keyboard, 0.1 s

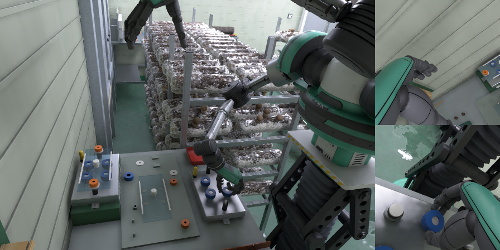R 194 665 710, 0 100 -1, 100 0 -4, 33, tips 15 21 125, 24 70 126, 6 69 125, -10 40 66, -22 39 59. L -58 115 577, 0 100 0, 98 0 22, 96, tips 15 12 123, 21 -106 124, 4 -106 125, -13 -107 122, -28 -104 102. Base. Camera 720, 3 48 87, 100 -6 0

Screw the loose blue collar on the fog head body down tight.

R> f1 e12 x17 thumb 1 4 0 index -1 -2 1 middle 0 -2 0
